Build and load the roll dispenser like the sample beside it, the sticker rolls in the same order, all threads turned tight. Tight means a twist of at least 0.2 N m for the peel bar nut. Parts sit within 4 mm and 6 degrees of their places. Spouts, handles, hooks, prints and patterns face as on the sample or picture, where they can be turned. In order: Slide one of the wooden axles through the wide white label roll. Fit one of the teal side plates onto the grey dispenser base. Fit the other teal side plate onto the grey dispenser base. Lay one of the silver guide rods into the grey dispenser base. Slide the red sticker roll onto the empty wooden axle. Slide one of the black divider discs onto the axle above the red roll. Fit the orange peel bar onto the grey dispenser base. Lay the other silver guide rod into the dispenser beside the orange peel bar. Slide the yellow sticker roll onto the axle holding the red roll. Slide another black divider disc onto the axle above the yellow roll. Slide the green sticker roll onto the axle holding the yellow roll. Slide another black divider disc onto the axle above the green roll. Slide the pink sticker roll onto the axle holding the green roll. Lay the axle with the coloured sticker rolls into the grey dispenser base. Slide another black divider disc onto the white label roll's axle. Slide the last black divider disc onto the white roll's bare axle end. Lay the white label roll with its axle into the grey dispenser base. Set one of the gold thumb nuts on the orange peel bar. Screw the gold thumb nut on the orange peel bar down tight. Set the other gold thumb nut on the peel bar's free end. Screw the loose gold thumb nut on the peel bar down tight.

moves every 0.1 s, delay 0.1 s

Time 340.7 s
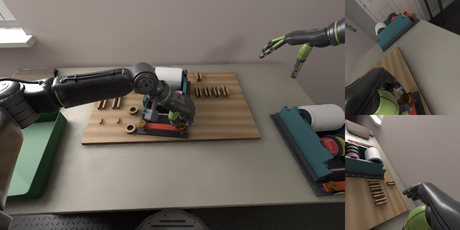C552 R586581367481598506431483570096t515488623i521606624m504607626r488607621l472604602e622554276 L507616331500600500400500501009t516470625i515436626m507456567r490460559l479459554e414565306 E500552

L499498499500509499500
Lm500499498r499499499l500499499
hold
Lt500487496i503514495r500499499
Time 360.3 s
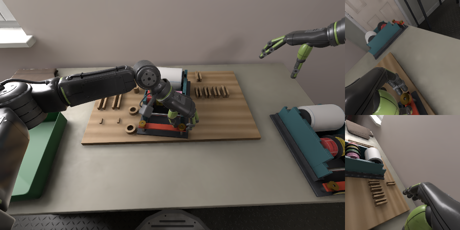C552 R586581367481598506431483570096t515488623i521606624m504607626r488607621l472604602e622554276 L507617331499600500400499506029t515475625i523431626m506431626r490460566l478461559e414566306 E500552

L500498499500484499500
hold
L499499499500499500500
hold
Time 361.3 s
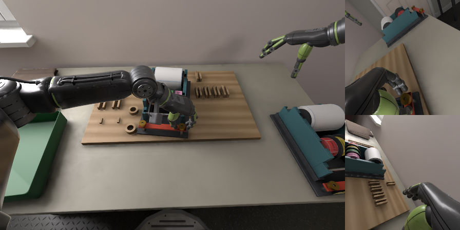C552 R586581367481598506431483570096t515488623i521606624m504607626r488607621l472604602e622554276 L507617331500600500402500482029t515475625i523431626m506431626r490460566l478461559e412563305 E500552

hold
L499499499
hold
Lt500494500i500506500m500506500
L501499500
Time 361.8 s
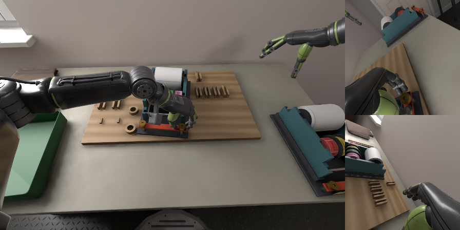C552 R586581367481598506431483570096t515488623i521606624m504607626r488607621l472604602e622554276 L507617331500600500402500482027t515474625i523432626m506432626r490460566l478461559e411563305 E500552

L501499500500500501500i500507500m500506500
Lt500500499i500507500m500506500
Lt500500499i500502499m500506499
L499499499t500494499i500504499m500502499
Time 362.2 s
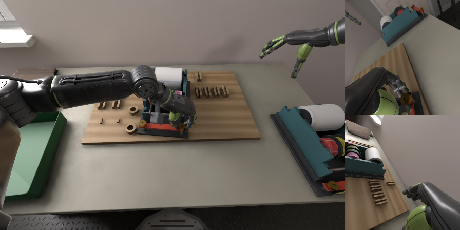C552 R586581367481598506431483570096t515488623i521606624m504607626r488607621l472604602e622554276 L508617331499600500402499482019t515473624i524438626m506439626r490460566l478461559e412563305 E500552

Lt501484496i499507497m500505497r500500498l500500498
Lt502477493i498511497m500508496r500500497
Lt502482495i498509497m500507497l501500497
Lr500500497
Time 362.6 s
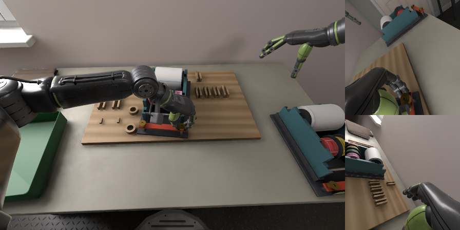C552 R586581367481598506431483570096t515488623i521606624m504607626r488607621l472604602e622554276 L507617331499600500402499482016t515470624i524438626m506439626r490460563l479460557e412563305 E500552

Lr500500497l501499498
Ll501499498
L499498499501509500500r500500497l500500498
L499499499501524500500l500500498
L499499499500535500500
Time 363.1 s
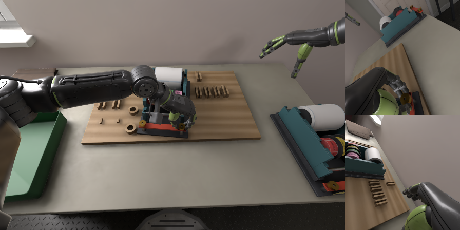C552 R586581367481598506431483570096t515488623i521606624m504607626r488607621l472604602e622554276 L507617331499600501400499492016t516470624i524438626m506438626r490460560l479460554e414564306 E500552

L499499499499543500500t501484495r500499498l500499498
L499499499500548500500
L499499499500551500500t501483494i498511496m499508496r500499498l500499498e544501512
L499498499500549500500
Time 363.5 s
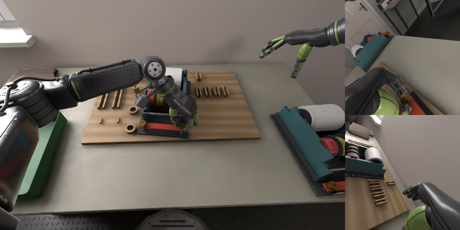C552 R586581367481598506431483570096t515488623i521606624m504607626r488607621l472604602e622554276 L507617331499600500411499545016t516470624i524438626m506438626r490459558l479459552e423567308 E500552

L499498499500532500500t500483495r499499499
L498498499500512500500
L498498499t499480493i498512496r499498499
Lt499478492i498513496m500509496
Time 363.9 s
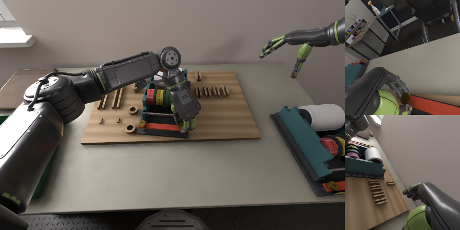C552 R586581367481598506431483570096t515488623i521606624m504607626r488607621l472604602e622553276 L507617331500600500442500581016t517470624i523438626m505439625r490458556l478458551e435566311 E500552

Lt499482494i499511497m500508497
Lt500493498i500504499m500503499r500501500
Lt500501500i500499500m500499500
Lt500503500i499497500m500497500
Lt500505500i499495500m500495500
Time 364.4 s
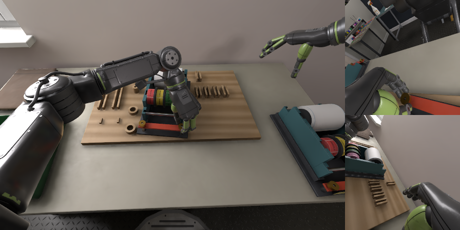C552 R586581367481598506431483570096t515488623i521606624m504607626r488607621l472604602e622553276 L507617331499600500442500581019t517471624i524436626m505438625r490458556l478458551e435566311 E500552

Lt499506500i500494499m500494499r500502503l500501501
L499499499500498499500t499503500i500496499m501495500r500501506l500502505
L499499499500486499500i500499500r500501505l500501504
L499500499500471500500l501502504e473500495
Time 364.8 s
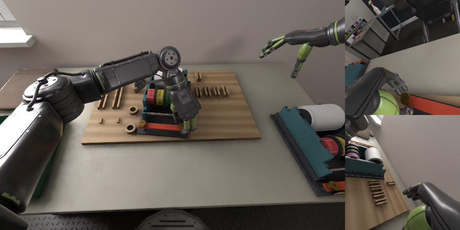C552 R586581367481598506431483570096t515488623i521606624m504607626r488607621l472604602e622554276 L507617331500600500439500579030t516476624i523430625m506431625r490460560l478460554e435566311 E500552

L499499499500463500500r500500502l501501504
L499498499501461500500r500500502l501501504
L499499498500461500500r500500502l500499503
L500499499500463499500r500500502l500500501
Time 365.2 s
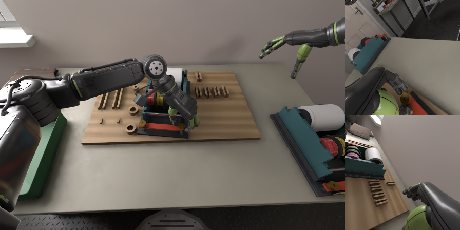C552 R586581367481598506431483570096t515488623i521606624m504607626r488607621l472604602e622554276 L507617331499600500404499529030t516476624i523431626m506431625r490460564l479461559e419566307 E500552

L500499499500476499500r500500502l500500501e485492496
L499499499500491499500r500500502
hold
hold
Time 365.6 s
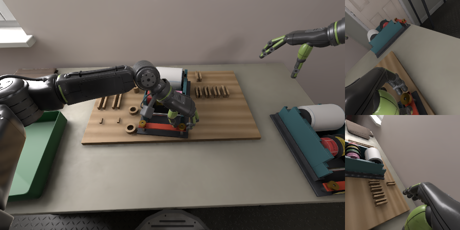C552 R587581367481598506431483570096t515488623i521606624m504607626r488607621l472604602e622554276 L507617331500600500400500508030t516476624i523431626m506431625r490460566l478461560e414564306 E500552

L499499498t499496500i501506500m500505500
L499499498499500500500t499495500
Li500507500m500505500
Lt500496500i500507499m500505500
Lt500501500i500502499m500505500
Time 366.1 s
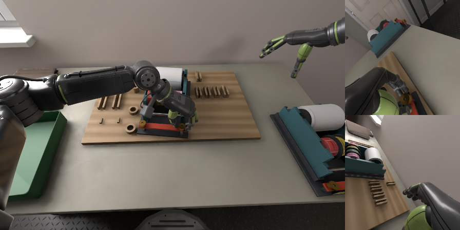C552 R586581367481598506431483570096t515488623i521606624m504607626r488607621l472604602e622554276 L507617331500600499400500508020t515472625i524437626m506436626r490460566l478461560e415564306 E500552

Lt500499500i499503499m500501500
Lt501488497i498507498m500504498r500500499l501499499
Lt502477493i498512497m500508496r500500497l501500497
Lt502479493
Lt503480493i498512496m499510496r500500497l501500497
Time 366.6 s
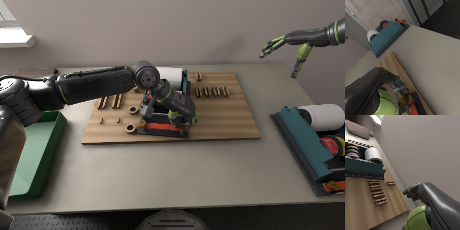C552 R586581367481598506431483570096t515488623i521606624m504607626r488607621l472604602e622554276 L507617331500600499400500508017t514470624i524439626m507438625r490460564l479461558e415564306 E500552

Lr500500497l501499497
hold
Lr500500497l500500498
L499499499500503500500r500499497l500500498
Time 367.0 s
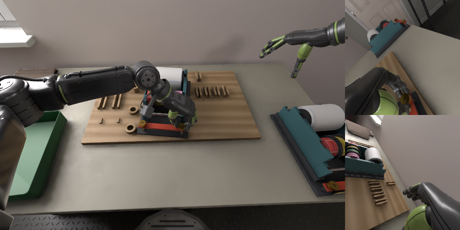C552 R586581367481598506431483570096t515488623i521606624m504607626r488607621l472604602e622554276 L507617331500600499400500508016t514470624i524439626m506438625r490460560l479460555e415564306 E500552

L499499499501518500500
L499499500501534500500r500499498l500499498
L499499500500542500500
L499499499500543500500
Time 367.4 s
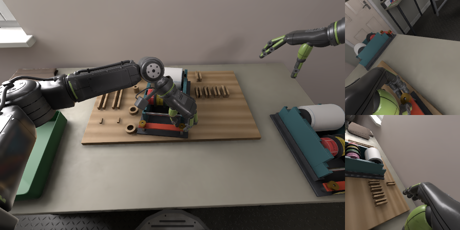C552 R586581367481598506431483570096t515488623i521606624m504607626r488607621l472604602e622554276 L507617331500600500412500548016t518469624i524438626m505439625r490459558l479460552e423567309 E500552

L499499499500544500500t498481494i498514495m500507496r500499499l500499499e542498509
L499498499500541500500t496478493i497515495m500508496
L499498499500526500500t496476491i497517494m500509496
L498498499501508500500t495473489i497518493m501510495r499499499
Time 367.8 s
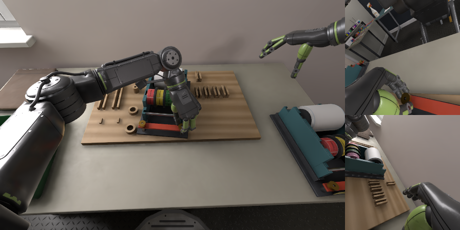C552 R586581367481598506431483570096t515488623i521606624m504607626r488607621l472604602e622554276 L507617331500600499449501586015t520469624i524438626m505441624r490458557l478459551e438566312 E500552

L498498499501492500500m501509496
L498498499500484500500t494474489
L498498498500488500500e489498499
L498498498500495500500
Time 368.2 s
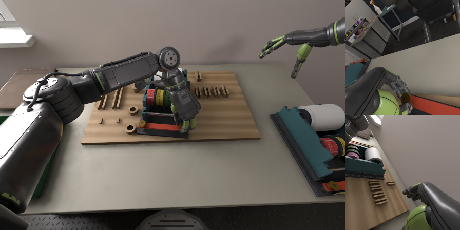C552 R586581367481598506431483570096t515488623i521606624m504607626r488607621l472604602e622554276 L507617331500600500437500578015t518469624i525439626m506439625r490458556l478459551e433566311 E500552

L499498499
hold
Lt497480493i497513496m500508496
L498498498501500500500t498493498i499504499m500503499
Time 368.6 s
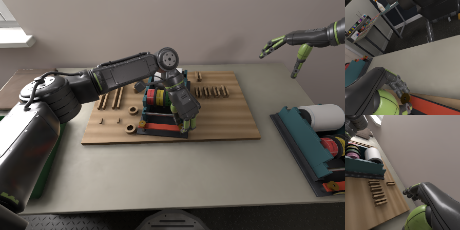C552 R586581367481598506431483570096t515488623i521606624m504607626r488607621l472604602e622554276 L507617331500600499436501577015t518469624i525439626m506439625r490458556l478459551e433566311 E500552

Lt500501500i500499500m500499500
Lt500503500i500497500m500497500
Lt500504500i500495500m500495500
Lt498506500i499492499m500493500r500501502l500501502
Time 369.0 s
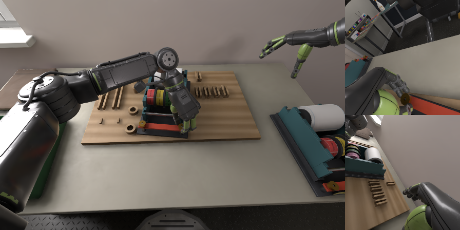C552 R586581367481598506431483570096t515488623i521606624m504607626r488607621l472604602e622554276 L507617330500600500436500577022t518473624i525435626m506436625r490458556l478459551e432566311 E500552

L499499499501496500500t498503500i499495499m500494500r500502506l501502505
L499499500501477500500t498501500m500497500r500500505l500501504
L499499500500458500500i499500500r500501503
L498499499500451499500m500501500r500500502l500500502e459498489
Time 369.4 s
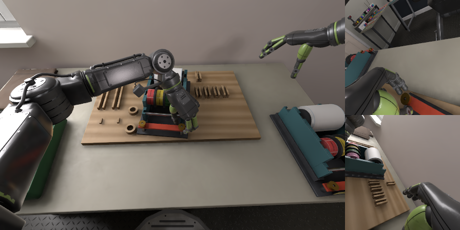C552 R586581367481598506431483570096t515488623i521606624m504607626r488607621l472604602e622554276 L507617331499600501420499560030t516476624i524430625m506430625r490459561l478460556e428566310 E500552

L499499498500453499500i500501500r500500502
L500498498500466499500r500500502
L500498498500484499500r500500502l501500502
L500499499r500500502
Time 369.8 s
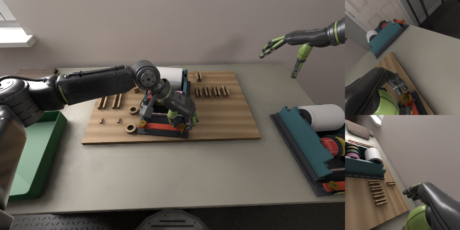C552 R587581367481598506431483570096t515488623i521606624m504607626r488607621l472604602e622554277 L507617331500600501400500506029t516475624i524431625m506431625r490459564l478460558e414564306 E500552

Lr500500502
Lm500501500r500501502l500501501
L499500499t499496500i500504500m500505500
L499501500
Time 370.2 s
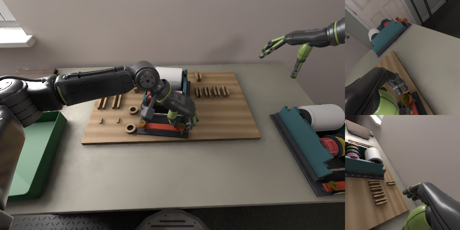C552 R586581367481598505431483570096t515488623i521606624m504607626r488607621l472604602e622554276 L507617331500600501400500506029t516475624i524431625m506432625r490460566l478461559e414564306 E500552

Lt500496500i500504500m500505500
L499500499499500500500t500496500i500505500m500505500
L499499499t500496500m500505500
Lt501500500i499500500m500501500
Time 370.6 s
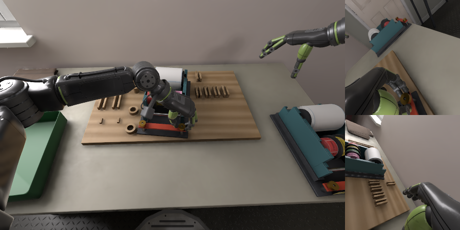C552 R586581367481598506431483570096t515488623i521606624m504607626r488607621l472604602e622554276 L507617331500600500400500506019t515471625i524437626m506437626r490460566l478461560e414565306 E500552

Lt501489497i499504498m500505497r500499498l501499499
Lt502478493i498510497m500510495r500500497l501499497
Lt503472489i498513495m499514493
Lt503474490r500500497l501500497
Lt504474490i498514496m499514494r500500497
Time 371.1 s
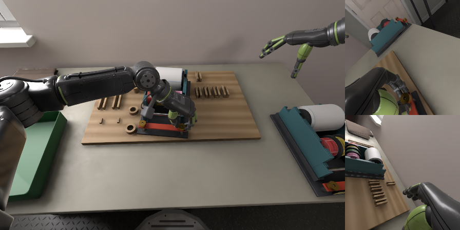C552 R586581367481598506431483570096t515488623i521606624m504607626r488607621l472604602e622554276 L507617331500600500400500506016t514469624i524437625m505438625r490460563l479460557e414565306 E500552

Li498514496l500500498
Lr500500497l500500498
hold
L499499499500511500500r500499497l500499498e507500503
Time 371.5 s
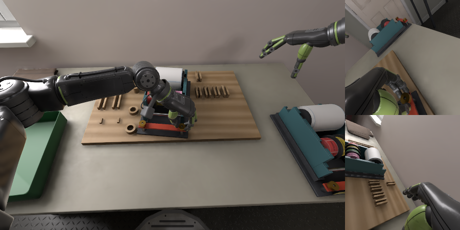C552 R586581367481598506431483570096t515488623i521606624m504607626r488607621l472604602e622554276 L507617331500600500400500506015t515469624i525438625m505439625r490460560l479460554e414565306 E500552

L499499499501529500500
L499499499501540500500
L499498498500543500500t500474490i497514495r500499498l500499498
L499498498500544500500e540499510
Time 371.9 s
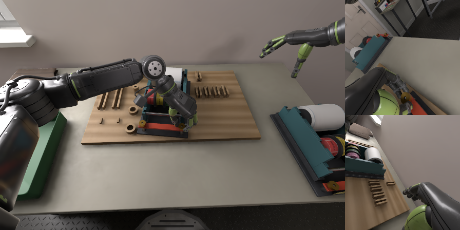C552 R586581367481598505431483570096t515488623i521606624m504607626r488607621l472604602e622554276 L507617331500600500416500554014t521468624i524437626m505441624r490459558l478459552e425566309 E500552

L498498498500544500500t494475490i497516494m501510496
L498497497500533500500m501509496r500499499
L498497497500516500500t489476490
L497498497500499501500
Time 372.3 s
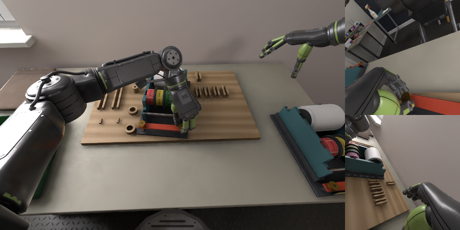C552 R586581367481598505431483570096t515488623i521606624m504607626r488607621l472604602e622553276 L507617331501600500448501586013t525467624i524437626m505443624r490458556l478459551e436566311 E500552

L497498497500486501500t487476490r499499500
L497498497500485500500t486475489m501508496
L497498498
L498498498
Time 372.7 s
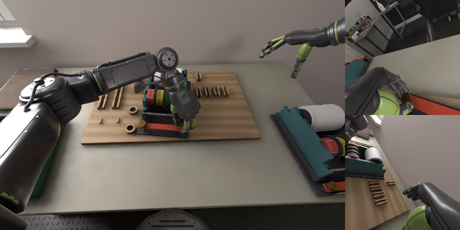C552 R586581367481598506431483570096t515488623i521606624m504607626r488607621l472604602e622553276 L507617331501600500435501576014t521468624i524437625m505440625r489457556l478459551e432567310 E500552

Lt488475489i497515495
Lt491476490i497514495m500510495
Lt495489497i499507498m500505498
Lt500501500i501500500m500499500
Lt500502500i500498500m500497500
Lt499504500i500495500m500496500
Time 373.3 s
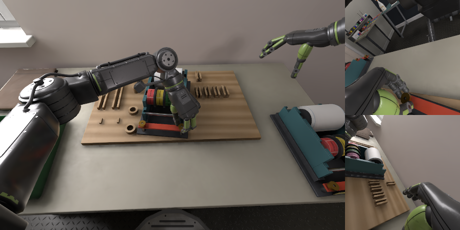C552 R586581367481598506431483570096t515488623i521606624m504607626r488607621l472604602e622554276 L507617331501600499435501576017t522470624i525436626m505440625r489457556l478459551e432567311 E500552

Lt497505500i499494500m501492500r500501502l500501502
L499499500501499500500t495505500i499496500m501492500r501503504l500501503
Lt495503500m501495500r500502506l501503504
L499499499m501499500r500501503l501501505
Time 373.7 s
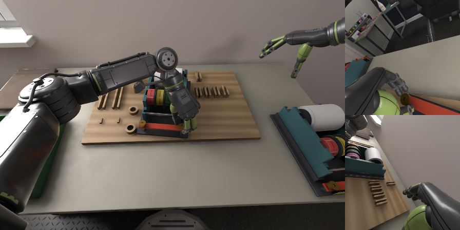C552 R586581367481598506431483570096t515488623i521606624m504607626r488607621l472604602e622554276 L507617331500600500435500576029t518475624i524431626m506431625r490459559l478460553e432567311 E500552

Lt498500500r500500502
Lm500501500r500500502l500500503
L499493499e502494502
L498483499r500500502l500500502e501489503
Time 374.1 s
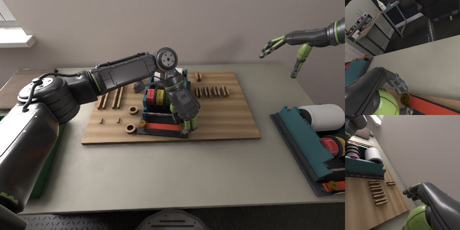C552 R586581367481598506431483570096t515488623i521606624m504607626r488607621l472604602e622554276 L507617331500600500435500576030t516476624i524431626m506431625r490460562l478461557e432567311 E500552

L488476502500496500500r500500502e488487500
L473475504499490499500r500500502l501500501e470489495
L459477507499486498500r500500502
L453481508499484498500
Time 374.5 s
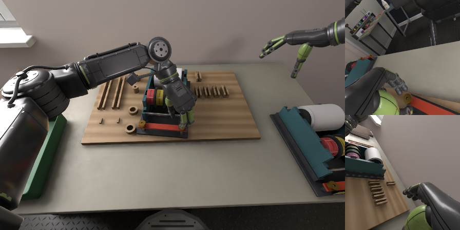C552 R586581367481598506431483570096t515488623i521606624m504607626r488607621l472604602e622554276 L500607332501600500428501569029t515476624i524431626m506431625r490460565l479461559e420561309 E500552

L452483508499482498500
L452484508499482498500e457493480
L452483508498483498500
L452483508498483498500
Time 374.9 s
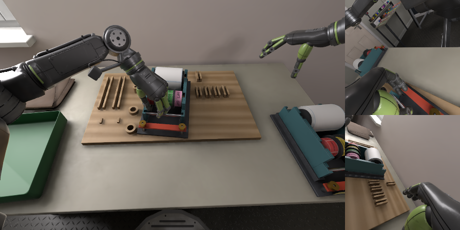C552 R587581367481598506431483570096t515488623i521606624m504607626r488607621l472604602e622554276 L479600336505600499412504548029t515476624i524431626m506431625r490460566l479461560e401558300 E500552

L452483508499483498500
L452484508499483498500
L452484508499483498500e473492475
L452484508499482498500e476490476
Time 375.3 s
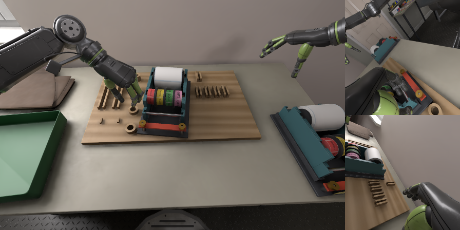C552 R587581367481598506431483570096t515488623i521606624m504607626r488607621l472604602e622554276 L462594339508600499404508527029t515476624i524431626m506431625r490460566l479461560e391557291 E500552

L452483508499482498500
L451484508499483498500
L452484508499483499500
L454484507499483499500
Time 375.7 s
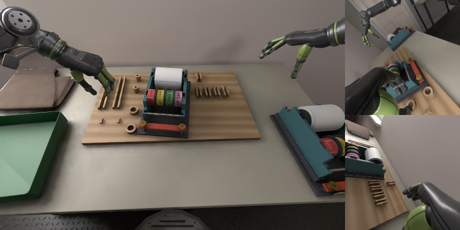C552 R587581367481598506431483570096t515488623i521606624m504607626r488607621l472604602e623554276 L438587343512599500401512497029t515476624i524431626m506431625r490460566l479461560e379554278 E500552

L461486506499486499500
L472489504499490499500
L485493503500494499500
L495497501
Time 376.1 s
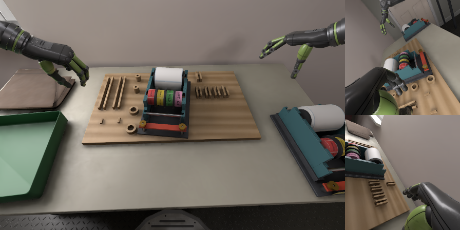C552 R587581367481598506431483570096t515488623i521606624m504607626r488607621l472604602e623554277 L424582346513599501403513479029t515476624i524431626m506431625r490460566l479461560e377553274 E500552

L499499499
hold
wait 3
L501499499
hold
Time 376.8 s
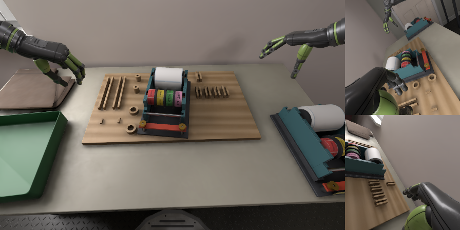C552 R587581367481598506431483570096t515488623i521606624m504607626r488607621l472604602e623554277 L423581346514599501404514478029t515476624i524431626m506431625r490460566l479461560e376553273 E500552

L501499499
hold
hold
hold
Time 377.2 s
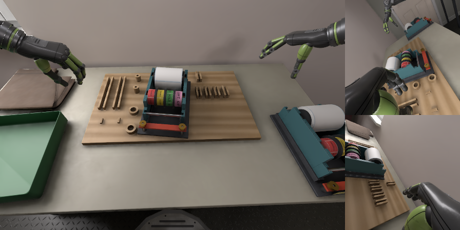C552 R587581367481598506431483570096t515488623i521606624m504607626r488607621l472604602e623554276 L423581346514599501404514478029t515476624i524431626m506431625r490460566l479461560e376553273 E500552

hold
hold
hold
hold
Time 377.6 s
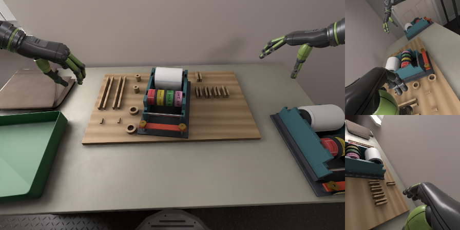C552 R587581367481598506431483570096t515488623i521606624m504607626r488607621l472604602e623554276 L423581346514599501404514478029t515476624i524431626m506431625r490460566l479461560e376553273 E500552

hold
hold
hold
hold
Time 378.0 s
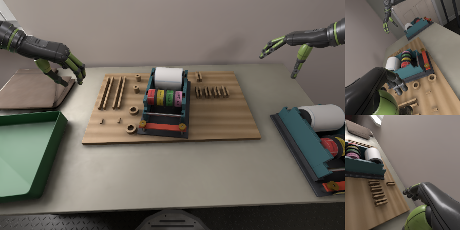C552 R587581367481598506431483570096t515488623i521606624m504607626r488607621l472604602e623554276 L423581346514599501404514478029t515476624i524431626m506431625r490460566l479461560e376553273 E500552

done
